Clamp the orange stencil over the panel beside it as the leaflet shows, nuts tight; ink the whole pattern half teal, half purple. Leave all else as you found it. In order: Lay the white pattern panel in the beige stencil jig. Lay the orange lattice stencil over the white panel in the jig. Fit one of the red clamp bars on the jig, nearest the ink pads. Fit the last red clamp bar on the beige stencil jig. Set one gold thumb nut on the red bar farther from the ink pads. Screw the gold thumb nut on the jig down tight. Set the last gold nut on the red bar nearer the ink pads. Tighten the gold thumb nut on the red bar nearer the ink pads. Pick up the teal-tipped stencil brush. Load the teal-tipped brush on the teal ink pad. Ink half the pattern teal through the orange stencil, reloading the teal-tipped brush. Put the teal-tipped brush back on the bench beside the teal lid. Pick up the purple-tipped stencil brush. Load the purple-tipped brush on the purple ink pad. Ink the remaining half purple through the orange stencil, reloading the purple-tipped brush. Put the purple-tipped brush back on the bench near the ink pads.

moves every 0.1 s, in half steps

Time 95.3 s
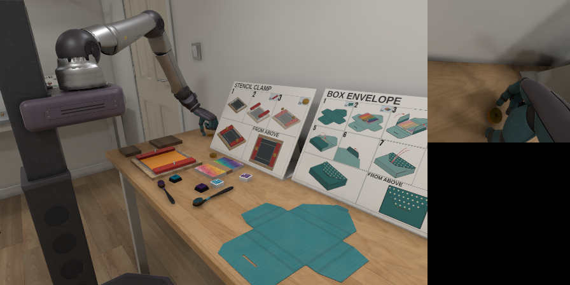C518 R488598583500600500598500480026t515518624i515575625m506544575r490540566l479539559e443474537

hold
Rt500505500i500496500
Rt500504500i500495500
Rt500504500i500495500
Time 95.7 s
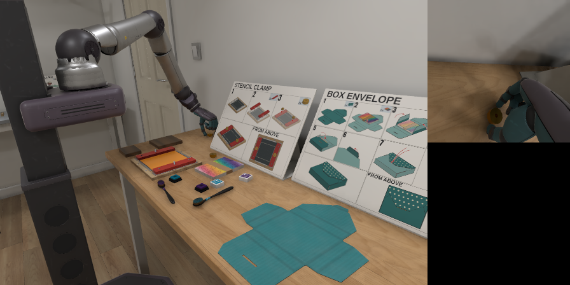C518 R488598583500600500598500480019t515524624i515571625m506543575r490540566l479539559e443475537

Rt500504500i500495500
Rt500505500i500495500
Rt500505500i500495500
Rt500501500i500499500
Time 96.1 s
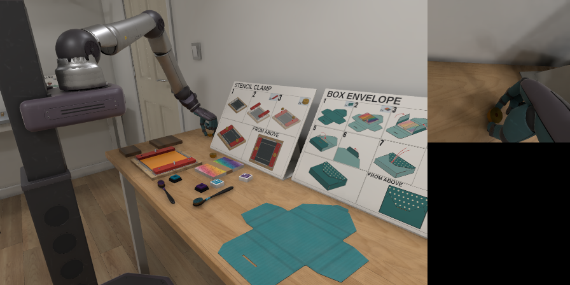C518 R488598583500600500598500480013t515527625i515567626m506543575r490540566l479539559e443475537

Rt501506498i501494498m500500498r500500499l500500499
Rt501512496i502488496m500500497r500500497l500500497
Rt501515496i502486496m500500497l501500497
Rt501514496m500500497r500500497
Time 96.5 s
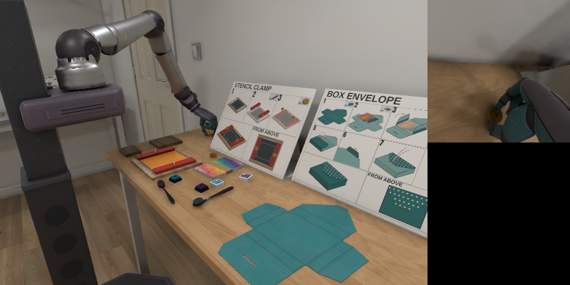C518 R488598583500600500598500480011t515528624i515565625m506544572r490540563l479539557e443475537

Rm500500497r500500497l501501498
Rm500500497l500500498
Ri502486496m500500497r500500497l500500498
Rm500500497r500500497l500500498
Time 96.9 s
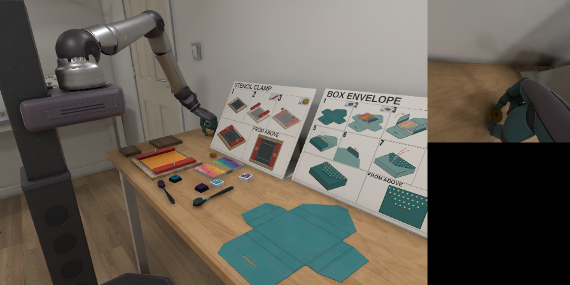C518 R488598583500600500598500480011t515529624i515566625m506544569r490540560l479540555e443475537

hold
Rm500500497r500501498l500501498
R499490498
R499482498m500500497r500501498
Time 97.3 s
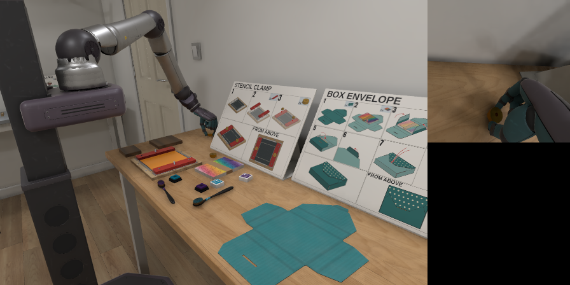C518 R488598583500600500598500480011t515529624i515566625m506544565r490541558l479541552e443474537

R495464497500498500500
R487446493500494500500m500501498r499501499l500501499e488450491
R472424487500486500500e477424486
R457410483500480500500
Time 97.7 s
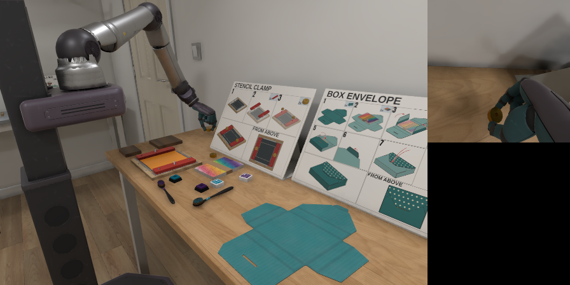C518 R486590583500600500599500483012t515529624i515566625m506545563r490542556l478542551e441466535

R439404479500470500500
R428406474500464500500
R420412472500460500500
R417418469500458500500
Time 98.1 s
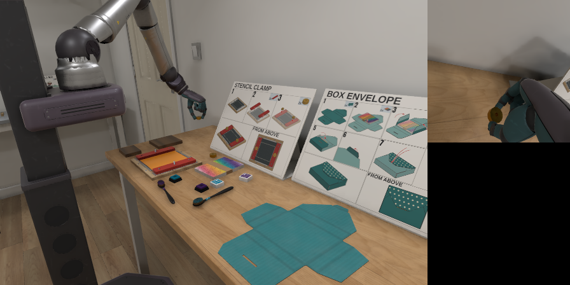C518 R474574579500600500600500503012t515529624i515566625m506545562r490542556l478542551e433447529

R413422468500456500500
R411424467500456500500e444416445
R409426467500456500500
R411426467500456502500
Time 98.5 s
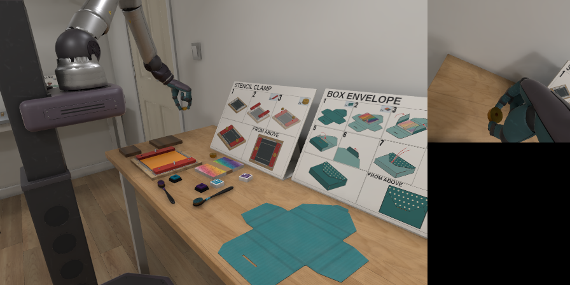C518 R459560574501600501596499529012t515529624i515566625m506545562r490542556l478542551e424432519

R411426467500456502500
R411424467500454500500
R409424467500454500500
R413424468500456500500
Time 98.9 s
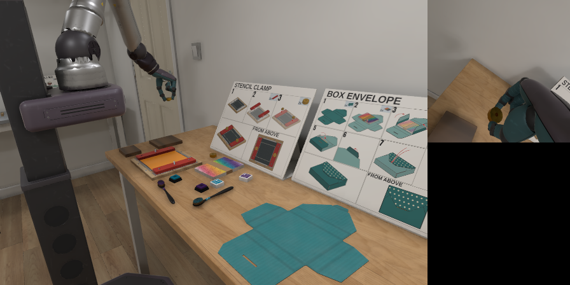C518 R443547568500600501584499554012t515529624i515566625m506545562r490542556l478542551e417420505

R419430469500460500500
R430436474500464500500
R447450481500474500500
R465466485500482502500
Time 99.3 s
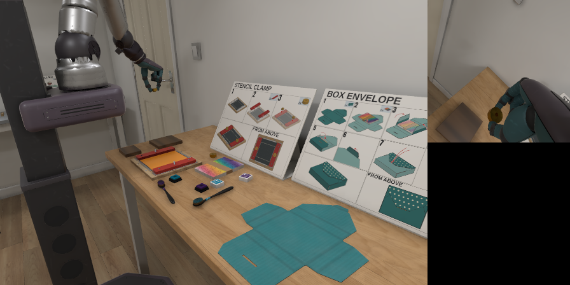C518 R431536564501600501570499571012t515529624i515566625m506545562r490542556l478542551e413412491

R482482491
hold
hold
hold
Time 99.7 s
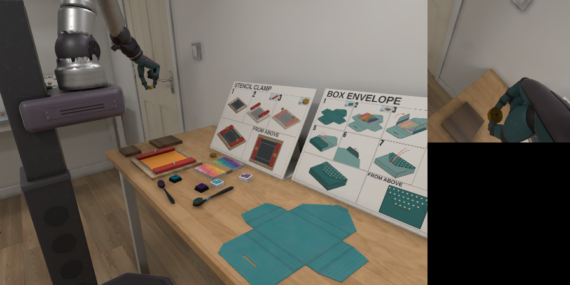C518 R428534563500600500567500574012t515529624i515566625m506545562r490542556l478542551e412411488

B499499500
Rt503513497r500501499 B492494500
B481484501
R496496491500500498500 B471474501
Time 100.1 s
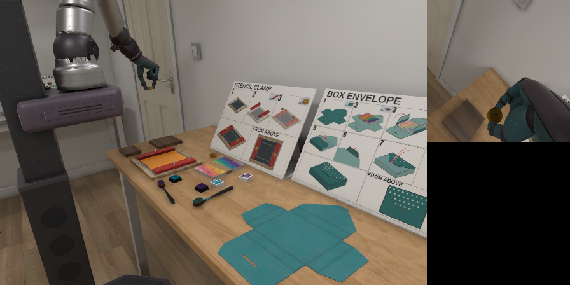C518 R427534560499600500567501574012t516528624i515565625m506545562r490543556l478542551e411411483

B466469501
B467471501
Rt500514496 B475479501
B488490500
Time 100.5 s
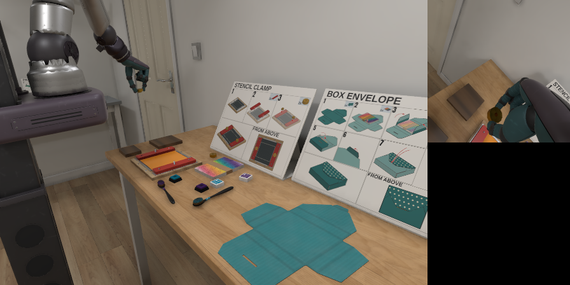C518 R421533540500600501567499574012t516528624i515565625m506545562r490543556l478542551e406411466

hold
hold
hold
hold
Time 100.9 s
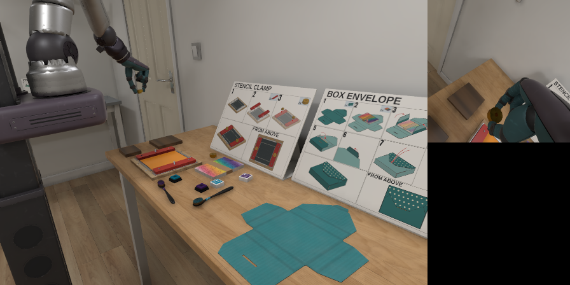C518 R422534541500600500567500574012t515528624i515565625m506545562r490543556l478542551e406411466

hold
hold
hold
hold
